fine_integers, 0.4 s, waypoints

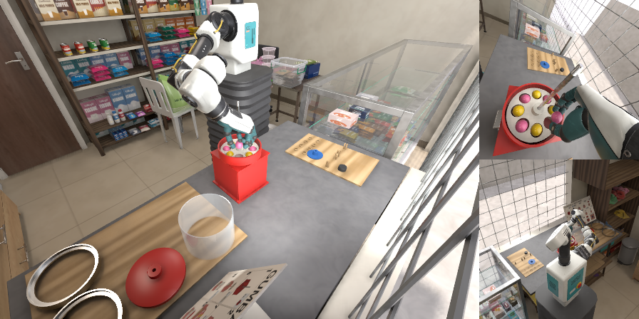R 432 -532 207, -7 5 -100, 62 78 0, 21, tips 16 27 124, 24 62 126, 7 63 125, -10 41 64, -21 39 57. Base. Camera 803 -963 584, -52 60 -61, 77 64 -3
43186,-53151,20726,-10059,-28897,-434,2070,1587,2683,12446,2412,6160,12582,676,6345,12492,-983,4085,6389,-2121,3907,5736,0,0,0

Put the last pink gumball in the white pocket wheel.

43081,-53373,20745,-10056,-28902,-436,1828,1610,2820,12405,2350,5965,12543,674,6330,12486,-990,4100,6390,-2079,3904,5764,-2,0,0
